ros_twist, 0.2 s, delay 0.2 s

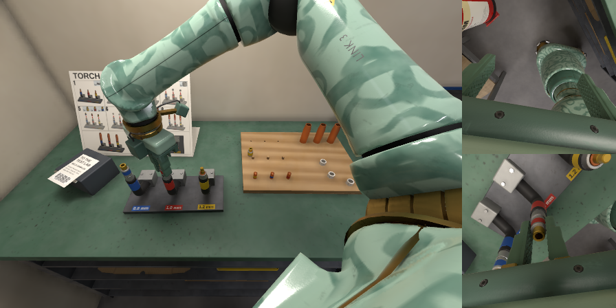R 503 -124 161, -1 -2 -100, -97 -25 1, 19. L 383 291 298, 0 0 -100, 0 -100 0, 110. Base. Head -40 44. Camera 156 -52 512, 55 -46 -69, -64 -77 0

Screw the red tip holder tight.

right_twist: {linear: {x: 0.000, y: 0.000, z: 0.000}, angular: {x: -0.01, y: 0.01, z: 0.62}}
right_gripper: {position: 0.029}
left_twist: {linear: {x: 0.000, y: 0.000, z: 0.000}, angular: {x: 0.00, y: 0.00, z: 0.00}}
left_gripper: {position: 0.110}
cmd_vel: {linear: {x: 0.000, y: 0.000}, angular: {z: 0.00}}
head: {pan: 0.00, tilt: 0.00}
